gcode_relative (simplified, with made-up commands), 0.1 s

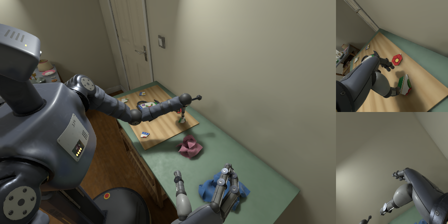R 498 -191 1255, 23 97 -5, 89 -19 41, 96, tips 15 -12 123, 21 106 124, 4 106 125, -13 107 122, -28 104 102. L 530 466 853, 0 -1 -100, 29 -96 1, 58, tips 15 -10 124, 24 -83 125, 6 -83 125, -10 -40 66, -22 -39 59. Camera 425 -370 1594, 2 76 -65, 100 -5 -3

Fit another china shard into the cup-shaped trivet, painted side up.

T2 G91 G1 X4.9 Y-4.3 Z-3.7 A0.2 B0.3 C5.6 S58.7
